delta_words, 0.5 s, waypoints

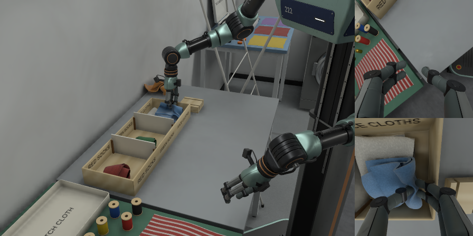R -37 731 1397, -1 100 -4, 35 4 94, 3, tips 0 -9 143, 12 10 146, -12 11 146. L 156 694 755, -46 85 26, 84 33 42, 30, tips 0 24 146, 12 -23 147, -12 -23 147. Base. Camera 800, -1 50 87, 100 1 0

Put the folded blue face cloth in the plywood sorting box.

R down 5 away 2 tipaway 7 tipright 3 close 3t500507498i500494497m500492497 L right 0 open 1t500499500i500500500m500500500 B500500500
